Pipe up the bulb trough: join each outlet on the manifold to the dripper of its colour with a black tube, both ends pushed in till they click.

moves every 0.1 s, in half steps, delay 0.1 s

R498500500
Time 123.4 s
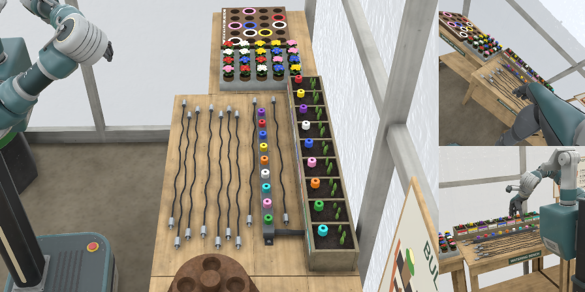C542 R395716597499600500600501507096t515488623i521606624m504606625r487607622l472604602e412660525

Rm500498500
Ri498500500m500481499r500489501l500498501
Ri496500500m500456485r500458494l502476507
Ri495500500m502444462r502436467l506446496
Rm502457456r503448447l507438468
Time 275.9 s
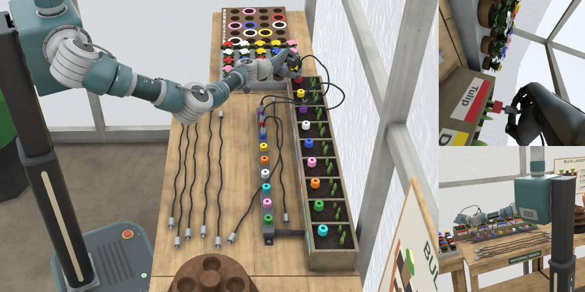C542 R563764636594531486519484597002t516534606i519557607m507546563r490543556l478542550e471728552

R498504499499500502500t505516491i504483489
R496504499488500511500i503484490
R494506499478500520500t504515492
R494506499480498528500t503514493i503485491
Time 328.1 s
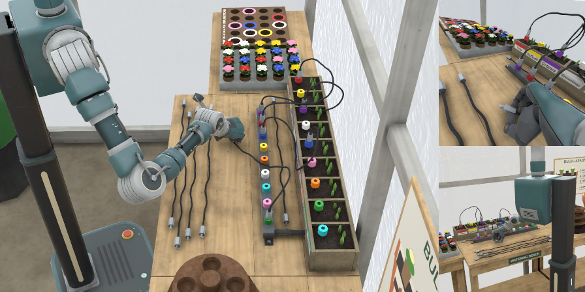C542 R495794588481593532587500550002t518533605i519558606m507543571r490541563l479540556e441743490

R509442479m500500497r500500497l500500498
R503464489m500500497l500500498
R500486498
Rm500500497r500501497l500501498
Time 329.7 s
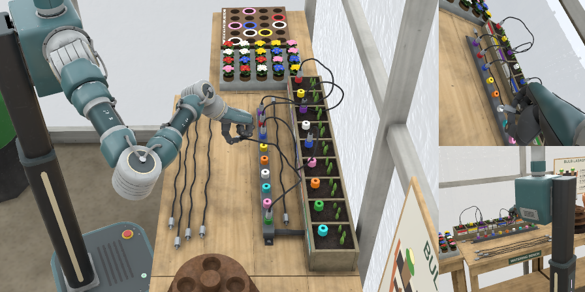C542 R507759540517595473587498548002t517534606i518558607m507545562r490543556l478542551e444710466

R553476407459502477500t502511494i502489495
R562486409457502477500t502507496i500493497r499501499
R568492409457502476500t503508495i496492496
R571494411458502473500
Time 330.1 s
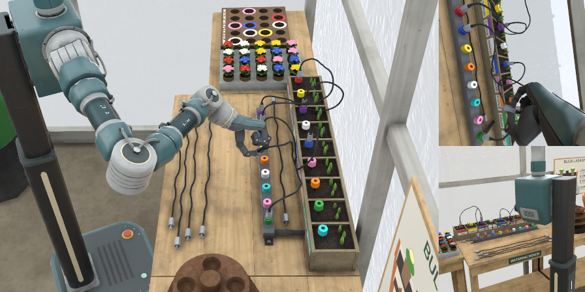C542 R520754519531579447588498548003t518534606i519558608m507545562r490543555l478542550e443701462

R571496411458502473500t502511494i501489495
R569496411459502475500t501513492i502488493
R566498418459502475500t502515491i503486492
R564500427461502477500t502516490i503485491
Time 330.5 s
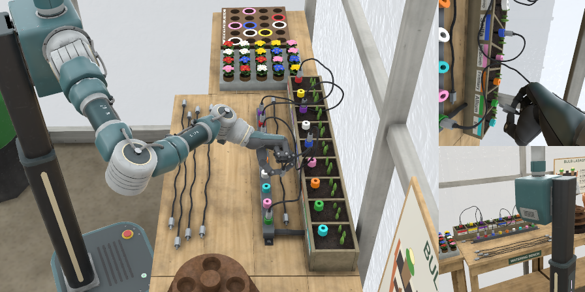C542 R534752501542556429588496548003t518534606i518558608m507545562r489543555l478542550e443702462

R559504446473500482500t503518488i504483490
R553510462485500489500e512524516
R547516480t502520488i503482490
R543518491
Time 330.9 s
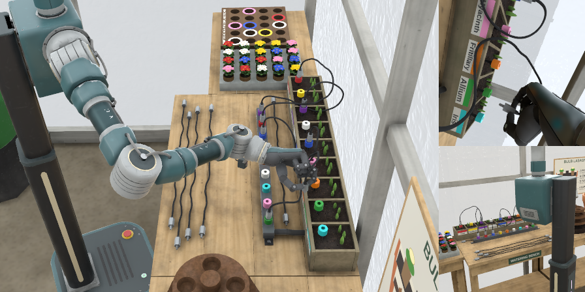C542 R548753487547534418587496548002t519534605i518558607m507545562r489543555l478542550e444708465

R541522498
R537520501t502518489i503483491
R521512503t502513492i502487493
Rt501509495i501491496m500500499
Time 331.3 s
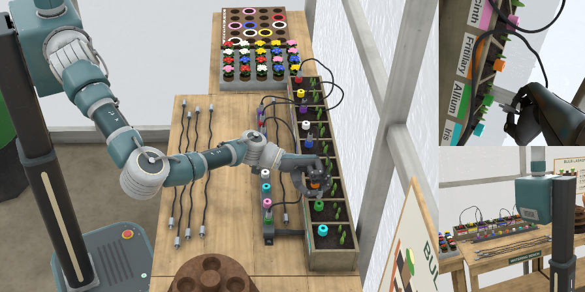C542 R557758487547534418587496548002t518534606i519558608m507545562r489543555l478542550e448715470

hold
hold
R498498500t500510495i502490495m500500501
hold
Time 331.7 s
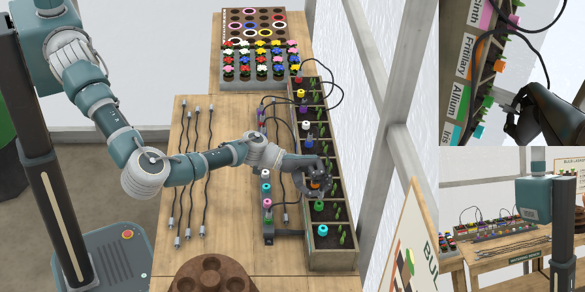C542 R557758487547534419587495549003t518534606i518558608m507545561r489543555l478542550e448715471

R498502500499500502500
R498512499499500506500
R500516498499500506500
R498514500
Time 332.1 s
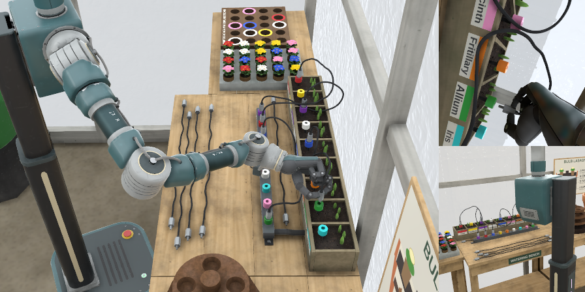C542 R557760486546535419587498549003t517533607i519558608m507545563r489543555l478542550e448716471

R499510502
R496508501
R496508501
R496512501t502512494i502488494l501500501
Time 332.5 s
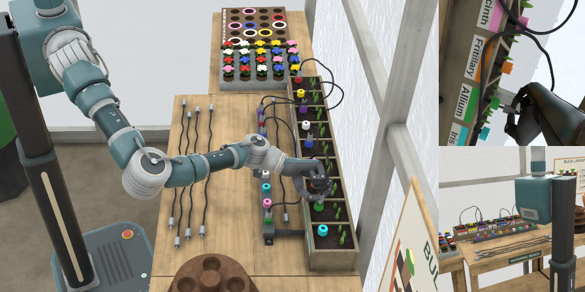C542 R558762486546535418587499549003t517534607i519558608m507545563r489543555l478542550e448717472

R498512500t502514493i502486493
Rt503516491i503484491
Rt504517490i503483489
Rt505518489i501482488
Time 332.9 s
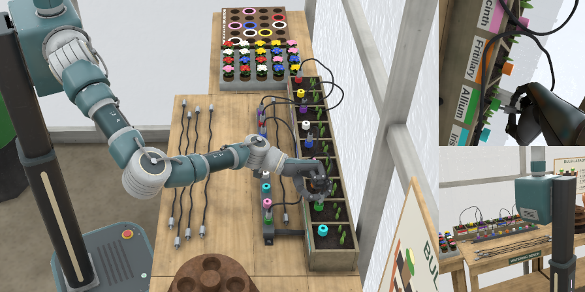C542 R558762487546535419587498549002t515534606i521557608m507545563r489544556l478542551e449717472

Rt506519489i503481487
Ri504481488
hold
R496502501
R496496501
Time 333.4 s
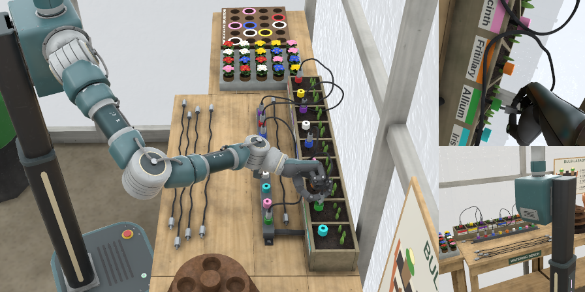C542 R558763487546535419587498549001t514535605i518557608m507545563r489544556l478542551e448717472

R496488499
R496482499
R496482501t504515492i503485491
Rt504510495i502489494m500500499r500500499l500500499
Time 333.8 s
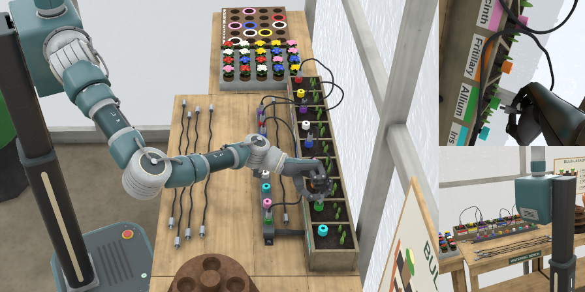C542 R558761486546536418587499549002t515535606i518557608m507545563r489544556l478542551e448716471

Rt504509496i502490495
hold
Rl500500501
R496500501502500491500
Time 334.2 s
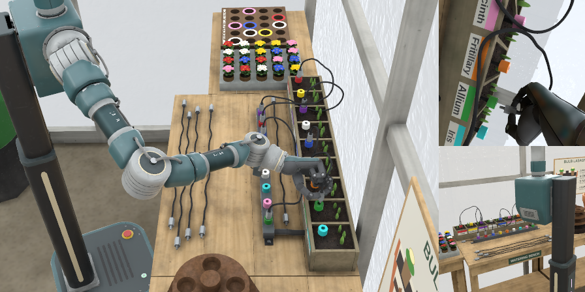C542 R558760486546535418587499549002t515534606i519558608m507545562r490543555l478542550e448716471

R494502501507500480500
R494506501508500475500
R496506499505500480500
R496508501503500487500
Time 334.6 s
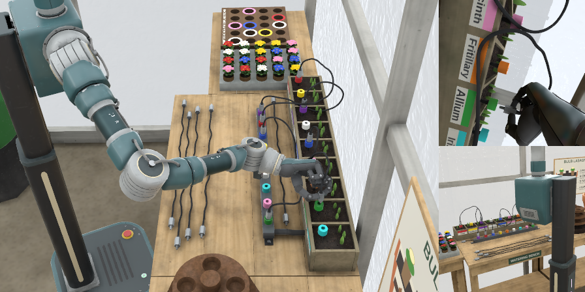C542 R557761487550533420587487548002t516534606i519558608m507545562r490543555l477542551e447718471

R498506500
R498508500
R498508500
R496510501t503510495i501489494m500500501r500500501
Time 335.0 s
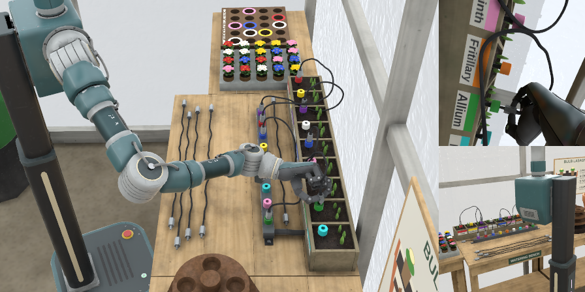C542 R558762486552531420586482548002t515534606i519558608m507545562r490543555l477542551e446720472

R496514501t504512494i502487493
Rt504514493i503485492
Rt505516491i504484490
R498512499t506518490i504482489
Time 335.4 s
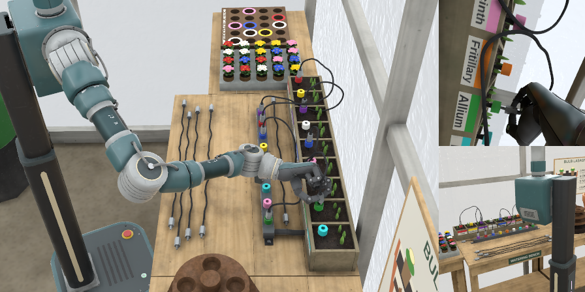C542 R557763487552531420585481548002t514534606i518558608m507545562r490543556l477542551e446721473

Rt506519489i504481487
Rt506519489
hold
R496508501
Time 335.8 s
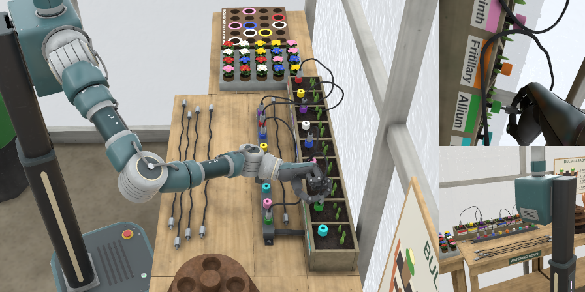C542 R558763487552531421585481548001t514535605i519558608m507545563r490543556l477542551e446721473

R494500501
R494494499
R496488499
R496486501
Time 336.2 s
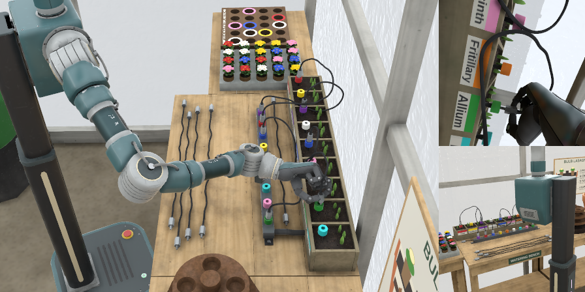C542 R558762486552532421586482548001t514535605i519557608m507545563r490543556l477542551e446720472

Rt505515492i503484491
Rt504510495i502488494m500500499r500500499l501500499
Rt504509496i502490495
hold
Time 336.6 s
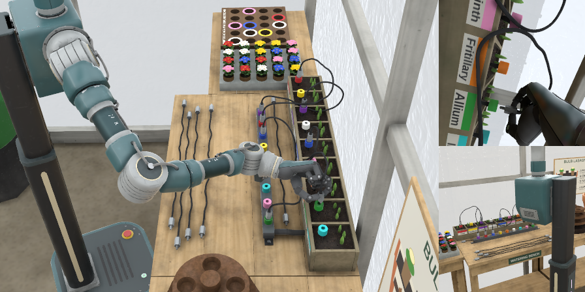C542 R557761486552532420586482548002t515535606i519558608m507545562r490543556l478542551e446720471

hold
R495498503501500498500
R491500506503500495500
R491502506503500495500
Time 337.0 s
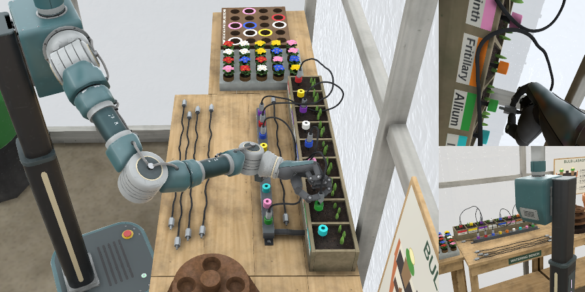C542 R557761486552532421586481548002t515534606i521558608m507545562r490543555l478542550e446720471

R495504503
R498506500501500498500
R498508500
R498508500
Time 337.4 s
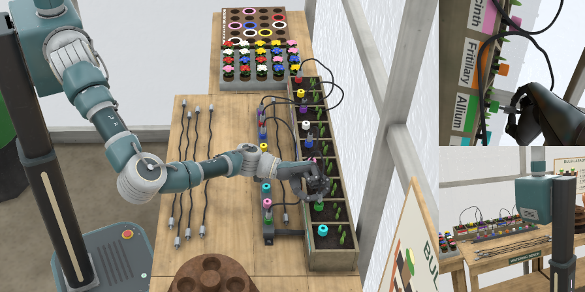C542 R557762487553532421585478548002t515534606i521558608m507545562r490543555l478542550e445721472

R496510501
R498510500t503511494i500488493m500500501r500500501l500500501
R498508500t504513493i501486492
Rt504515492i502484491
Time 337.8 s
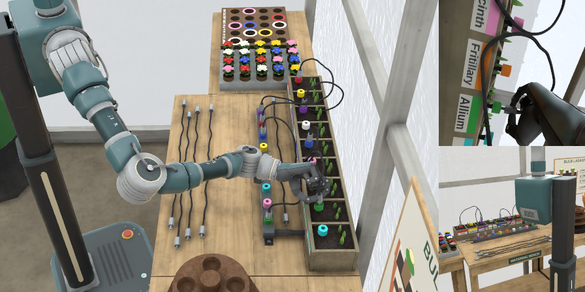C542 R557763487553531421585478548002t515534606i520558608m507545562r490543555l478542550e445722472

Rt505517491i504483490
Rt505519489i504481488
R498504500498500511500i504482488
R498506500496500526500t506517490i504482489
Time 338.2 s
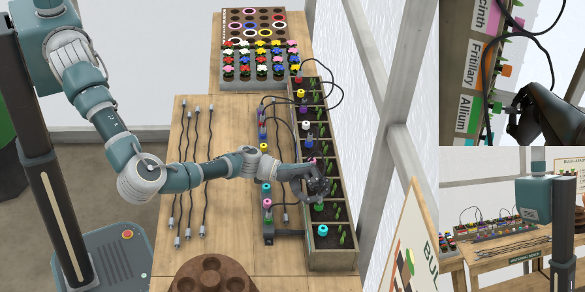C542 R557763487553532421585478548002t514535606i518557608m507545563r490543556l478542551e445722472

R498506499498498535500t506517491i504483490
R496506501503498536500t506516491
R494506501514498532500
R494506501525498527500i504483490
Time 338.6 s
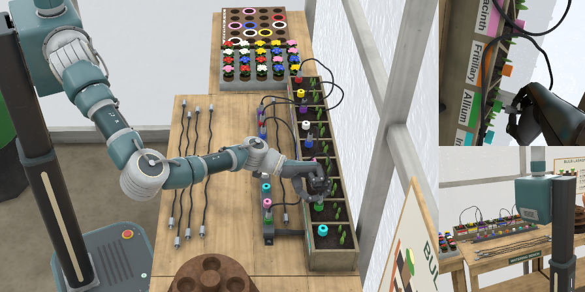C542 R557764487546541421587496549002t514535606i518558608m507545563r490543556l478542551e448717471

R492502502532498523500
R491502504536498522500
R491504506534498521500
R492506508531498517500
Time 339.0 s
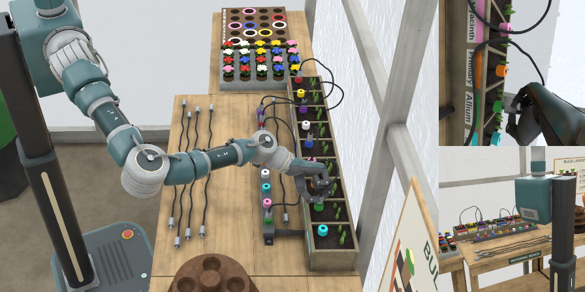C542 R557765487538564433587500549002t515534606i518558609m507545563r490543556l478542551e448711469

R490508509522500513500
R490512509
R489518507
R489520507
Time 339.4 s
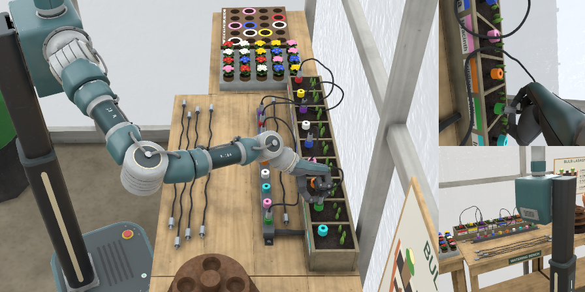C542 R557765487532576443587500548003t515534606i518558610m507545563r490543556l478542551e448708468

R489522507
hold
hold
R489524507502498501500e500500500
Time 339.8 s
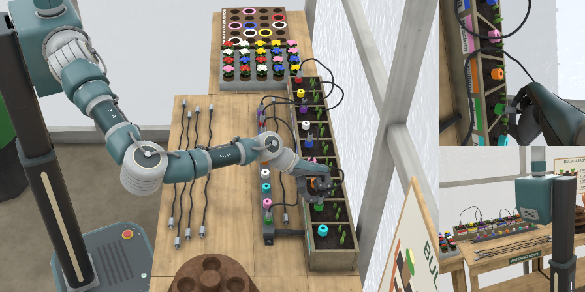C542 R557766487532576443587499548003t515534606i518559610m507545563r490543556l478542551e448708468

R487528507
R489528505502500500500
R489526505504500499500
R489526505503500497500
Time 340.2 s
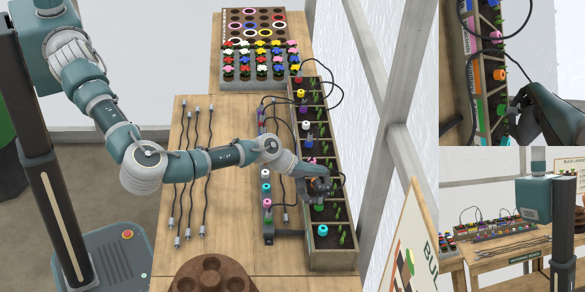C542 R557767488533576444587498549003t515534606i518559610m507545562r490543556l478542551e448708468

R487526507
R487530507502500500500
R487532507502500500500
R487534507
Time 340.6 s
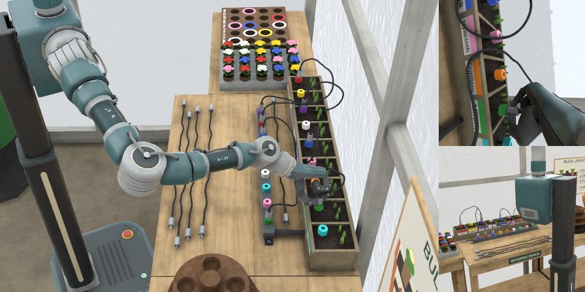C542 R556768488536576445587494549003t515535606i518559610m507545562r490543556l478542551e447709467

hold
hold
R493516504
R498502500
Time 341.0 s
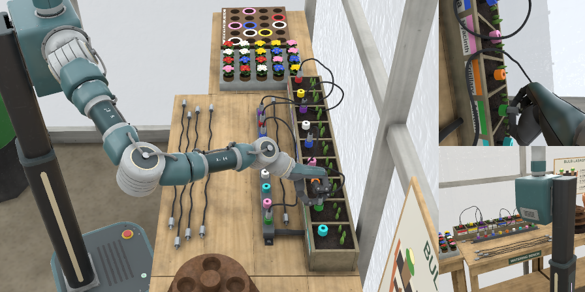C542 R556768488537576446587492548003t515535606i518559610m507545562r490543556l478542551e447709467

R498496500
R498492500
R496492501
R496492501t503513494i503486491
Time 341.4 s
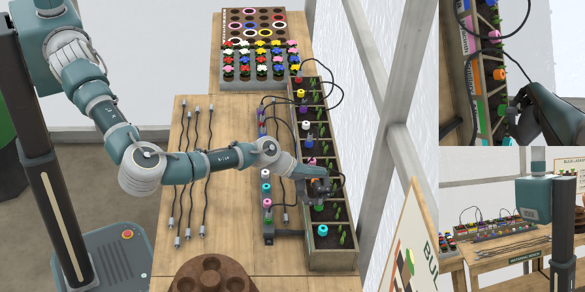C542 R557768488535576446587494549003t516534606i518558610m507545562r490543556l478542551e447708467

Rt503514493i504485490
Rt503515492i504484489
R496492501t503517490i504482488
hold
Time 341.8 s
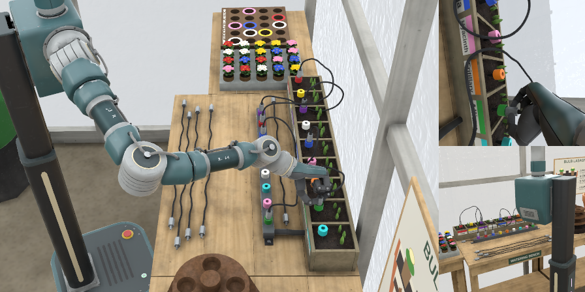C542 R557768488536576446587494549003t517534607i518558610m507545562r490543556l478542551e447708467

hold
Rt502515491i503485489m500500501l501499500
Rt501507496i501494494m500499505r500500503l501498502
R497494503502500500500t500497499i499505497m500498510r500496506l501498506
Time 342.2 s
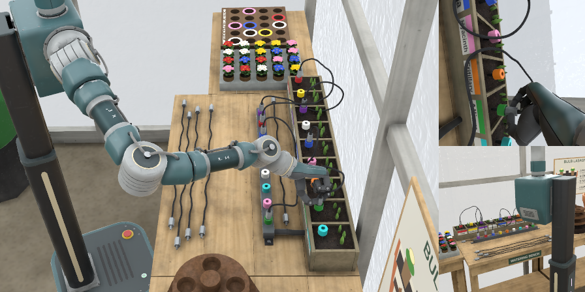C542 R557767487536576446587494549003t517534607i519558610m507545563r490543556l478542551e447707467

R497494503t500492501i498510498m500500508r500497509l501498507
Rt501491502i499510499m499500508r500498508
Rt500494500m499501507r500500506l501500504
Rt500499499i500502500m499500506r500500504l500500502
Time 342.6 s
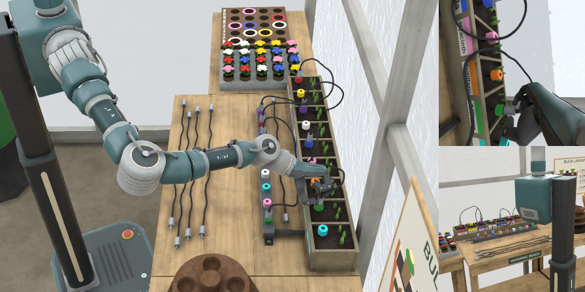C542 R557766488536576446587493549014t517526608i517568608m506544572r490540565l479539558e447707466

Ri500499500m500501505r500501504
R495500503
R492492510r500501501
R489486513
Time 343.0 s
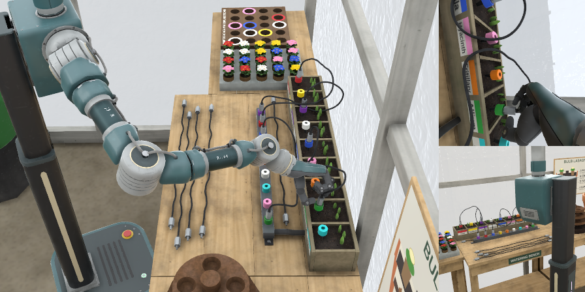C542 R556766488536576446587493549014t517526606i517568608m506543576r490540569l478539560e447707466

R485482516m500500501r500500499
R478472526m500500498r500500498
R468460539
R461450553m500500498
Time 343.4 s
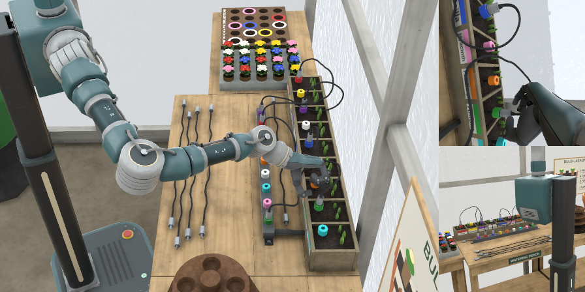C542 R554762491536576446587493549014t517526606i517568608m506544577r490541568l478539560e446705465

R458446558m500500498
R466456547
R481478523
hold
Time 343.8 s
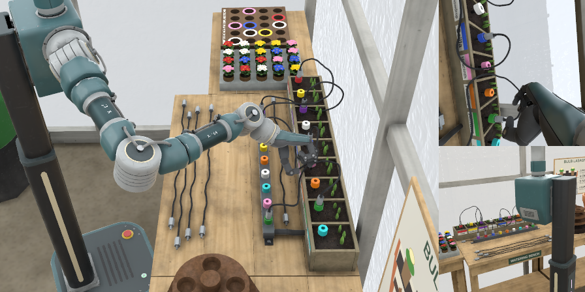C542 R547752503536576446587493549014t517526606i517567608m506544574r490541567l478539560e446701464

hold
hold
Rt504502501i500503502m500499501
Rt525514503i498515509m499502517r500499504l501500501
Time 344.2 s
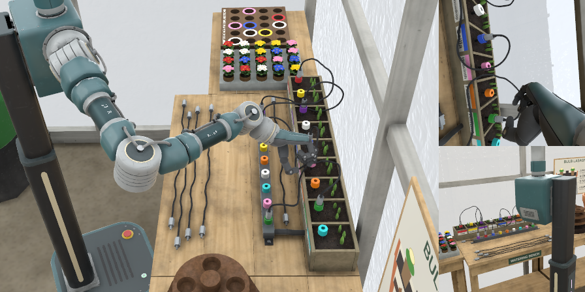C542 R547752502536576446587493549014t517526606i517568608m506544574r490541567l478539560e446701464

Rt543533496i500545508m498527545r498509534l500501516
Rt545550482i506564493m497579545r493551553l492522540
Rt524557469i507557481m499600516r493594533l482563537
Rt497550468i509532481m500584483r494595498l481578512
